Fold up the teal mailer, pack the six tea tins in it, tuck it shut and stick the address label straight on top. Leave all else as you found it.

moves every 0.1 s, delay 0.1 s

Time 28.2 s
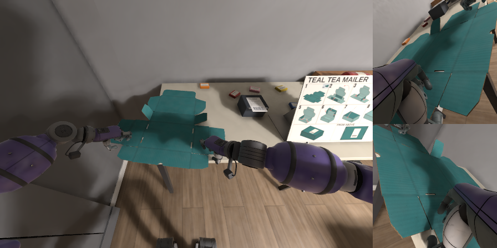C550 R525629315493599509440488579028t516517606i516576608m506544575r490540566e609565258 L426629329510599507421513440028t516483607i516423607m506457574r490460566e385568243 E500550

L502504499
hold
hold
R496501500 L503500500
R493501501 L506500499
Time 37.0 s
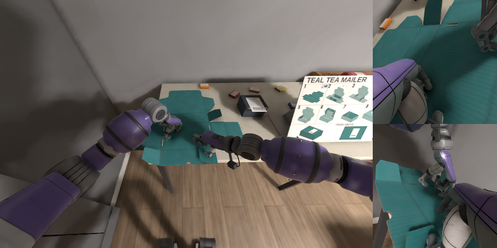C549 R516628321464593508434469569026t517519606i516576608m506544575r490540566e607566262 L484630342487598482443478421028t517482606i516423607m506457574r490460566e426585278 E500550

R508453502501500498500t500498500
R511448505500500496500
R514461524500500494500t499500500
R518480545499500492500
R522498555499500492500 L499507500
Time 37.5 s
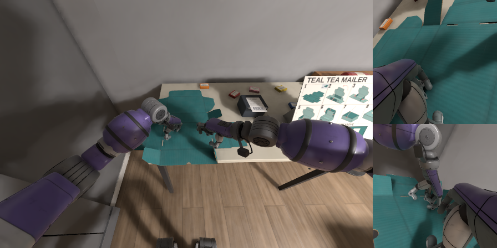C549 R520610323468594508433471569028t517517607i516576608m506544575r490540566e612554264 L484630342487598482442478421028t517482606i516423608m506457574r490460566e426585278 E500550

R527506557499500492500
R530512555499500492500 Li498490503
R530512554500500493500
R530511553501500494500
R529510554502500494500
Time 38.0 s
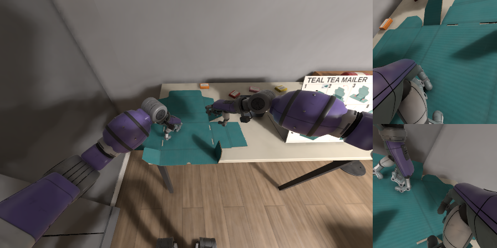C549 R535611352483598506430483569028t516517606i516576608m506544575r490540566e604550276 L484630342487598482442478421027t517482606i516423608m506457574r490460566e426585278 E500550

R529512554502500494500
R527514551502500495500
R518511533501500496500 Li499490502
hold
hold
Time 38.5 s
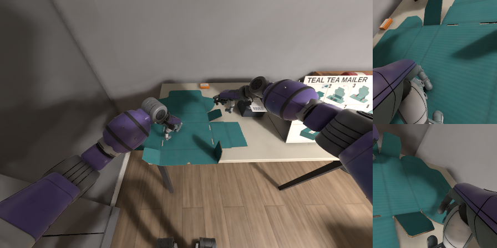C550 R549616376490599508428488568028t516517606i516576608m506544575r490540566e588555288 L484630342487598482442478421027t517482606i516424608m506457574r490460566e426585277 E500550

R501501501
Li498491503
hold
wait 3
R500502502
hold
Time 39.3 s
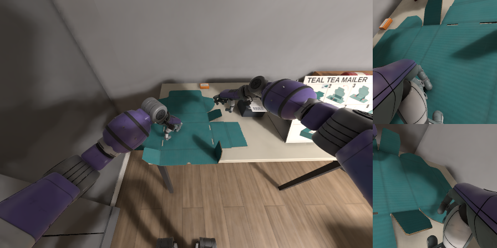C549 R550616377492599508428488569028t516517606i516576608m506544575r490540566e588555288 L484630342487598482442478421027t517482606i516423607m506457574r490460566e426585278 E500550

hold
hold
R499518501
R497533501
R489528500e486511503
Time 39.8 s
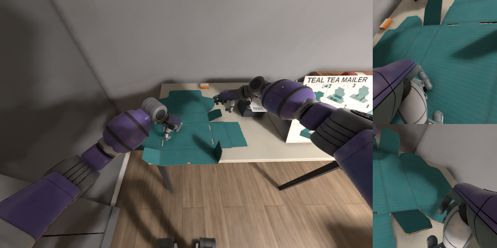C549 R550619377492599509428488569028t516517606i516576608m506544575r490540566e586556289 L484630342487598482442478421028t517482606i516423608m506457574r490460566e426585278 E500550

R482508501500500501500e493501503 Li498492503
R480493501500500503500
R482485500500500506500
R484480501500500509500
R483482500500500511500
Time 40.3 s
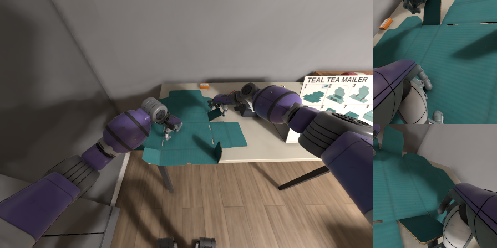C549 R541622377487599508429485569028t516517606i516576608m506544575r490540566e583559290 L484630342487598482442478421027t517482606i516424608m506457574r490460566e426585278 E500550

R481484500499500512500
R480487500499500512500t501500500
R476493500499500511500
R475501499500500508500
R472509499500500505500
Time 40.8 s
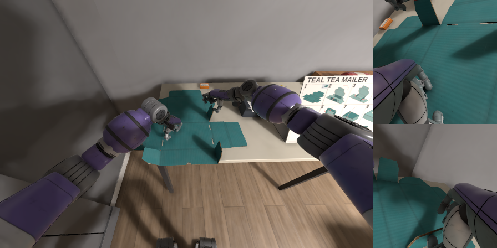C549 R531614377468594508433472569028t516517607i516576608m506544575r490540566e582561289 L484630342487598482442478421027t517482606i516424608m506457574r490460566e426585278 E500550

R473514500
R475520500t500501500
R480524500
R486528500e479509503
R490528501e478509502
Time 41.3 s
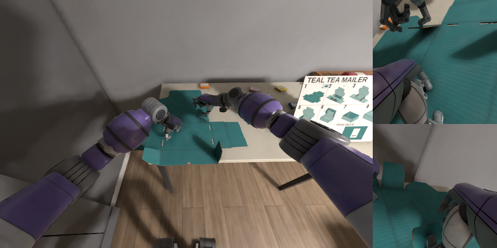C549 R518621376464593508434469569027t516518606i516576608m506544575r490540566e573566291 L484630342487598482442478421027t517482606i516424608m506457574r490460566e426585278 E500550

R496520501
R499508500t500499500
R500493500 Li499492503
R503475501t500497501
R507454502500500499500
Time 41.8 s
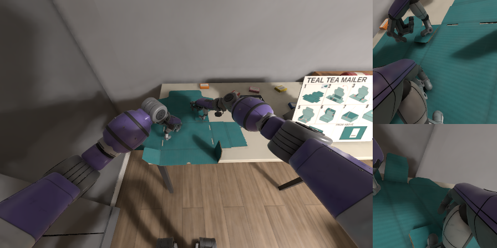C549 R515627376465593507434470569026t516519606i516576608m506544575r490540566e569567291 L484630342487598482443478421027t517482606i516424608m506457574r490460566e426585278 E500550

R514447499500500496500
R530457494500499493500e539466496
R547474489500499490500e541471489
R556497486500499490500t500501500e536484484
R557513485500499490500 Li498491502
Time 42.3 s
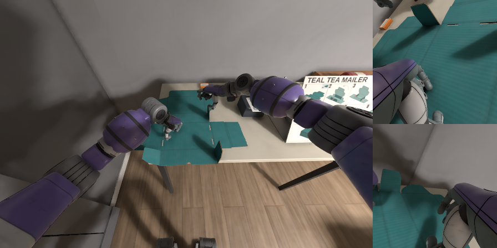C549 R525607375472596508432474568028t516517607i516576608m506544575r490540566e588553289 L484630342487598482442478421027t517482606i516424608m506457574r490460566e427585278 E500550

R556523486500499490500
R555524487500499491500
R555525487500500492500
R555526487500501492500
R547530488500501493500e511504487
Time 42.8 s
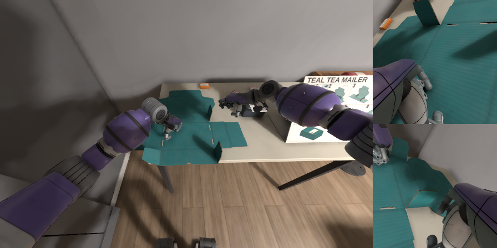C549 R557616366490599509427487567027t516518607i516576608m506544575r490540566e600554279 L484630342487598482442478421027t517482606i516423607m506457574r490460566e426585278 E500550

R533532492500501495500
R518533495
R504528499
R499517500500500499500
Li498492503
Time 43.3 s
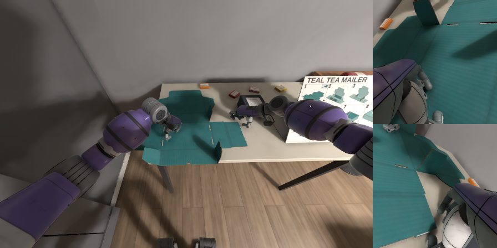C549 R572631361497600509427492568027t516518607i516576608m506544575r490540566e601559275 L484630342487598482442478421027t517482606i516423607m506457574r490460566e426585278 E500550

R500502501
R500502501t500499500
hold
R498502501
R495502501
R493502501t501499500
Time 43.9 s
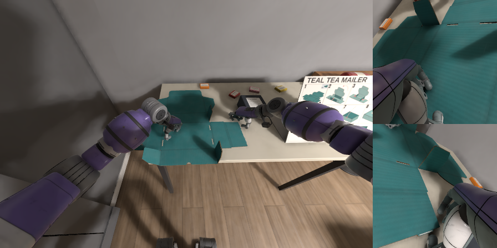C549 R572632362498600509427493568027t516518606i516576608m506544575r490540566e601559275 L484630342487598482442478421027t517482606i516423607m506457574r490460566e426585278 E500550

R494502501
R496501500
R497500500
R497496500t502500500
R497491500
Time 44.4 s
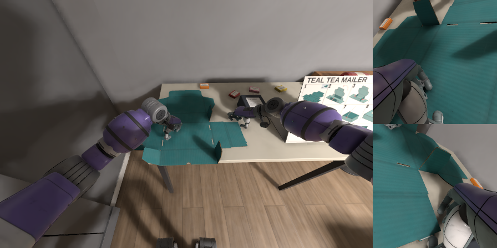C549 R570632362499600509427493568028t515517607i516576608m506544575r490540566e601559275 L484630342487598482443478421027t517482606i516424607m506457574r490460566e426585278 E500550

R496486500t503500500
R494484500
R492481501t504501499
R489480500 Li498492504
R485478500
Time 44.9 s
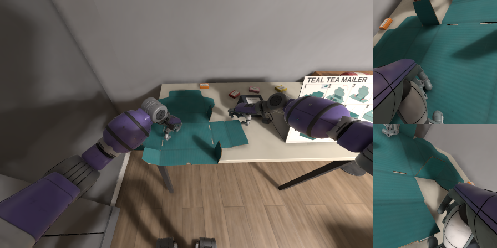C549 R569625361499600509427493568029t514516607i516576608m506544575r490540566e603555275 L484630342487598482443478421027t517482606i516424607m506457574r490460566e426585278 E500550

R482479500t504502499e504486503
R480481500t505502499
R482484500
R497489501
R515495501t498499500
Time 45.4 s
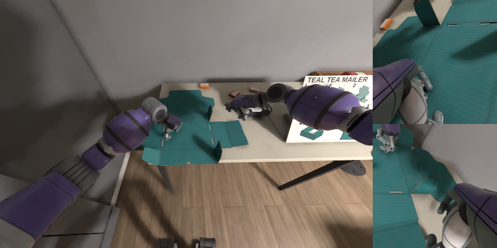C549 R562614361498600509427493568027t519518606i516576608m506544575r490540566e605549275 L484629342487598482442478421027t517482606i516424608m506457574r490460566e426585278 E500550

R524509502 Li499491502
R524523502
R517534501t498499500
R510536501
R503534501
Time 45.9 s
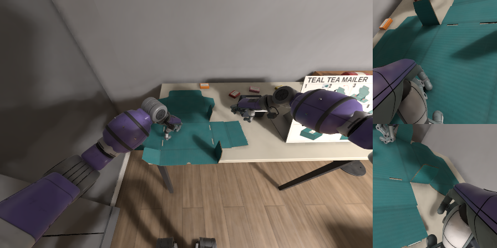C549 R571621361498600509427492568027t517518606i516576608m506544575r490540566e605553274 L484630342487598482442478421027t517482606i516424608m506457574r490460566e426585278 E500550

R500527501
R499518501
hold
hold
R495502500
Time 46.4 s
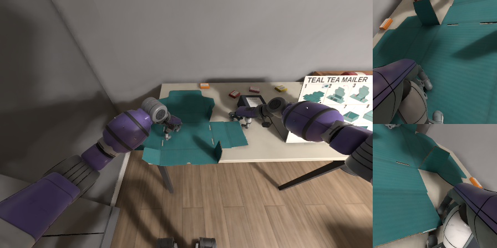C549 R572632362498600509427492568027t516518606i516576608m506544575r490540566e601559275 L484630342487598482442478421028t517482606i516423608m506457574r490460566e426585278 E500550

R491501500t501500500e500495502
R491494500
R493486501
R493481501
R491481501 Li498492503
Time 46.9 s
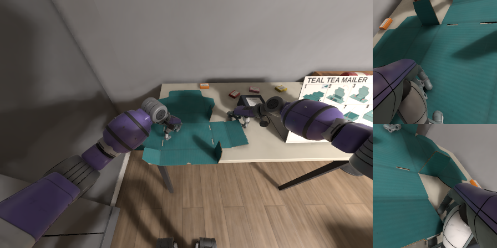C550 R568629361498600509427493568027t516517606i516576608m506544575r490540566e602557275 L484630342487598482442478421027t517482606i516424607m506457574r490460566e426585278 E500550

R490481502499500503500
R488483502499500506500t499500500
R485484502499500509500
R483485501499500511500
R482486501500500512500
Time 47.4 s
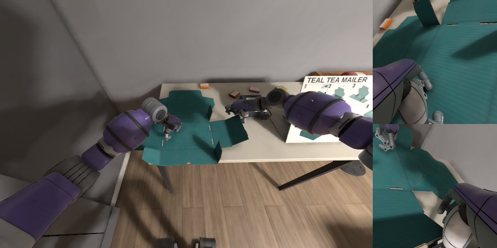C549 R562620362491599508428488569028t516517606i516576608m506544575r490540566e603554275 L484630342487598482442478421027t517482606i516424607m506457574r490460566e426585278 E500550

R482485500500500513500t501500500
R483484500499500512500
R483484500499500510500
R480486500499500509500
R478488500500500507500t502500500
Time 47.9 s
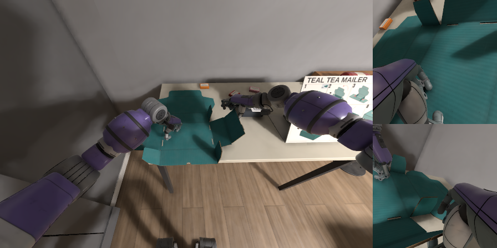C549 R553611362471595508432474569028t515517606i516576608m506544575r490540566e603556274 L484630342487598482443478421027t517482606i516424607m506457574r490460566e426585278 E500550

R475491500500500504500e498497504
R470493500e497494507
R466496499t505502499e495495509
R466498499499500501500t506503499e493497509
R467502499m500499505
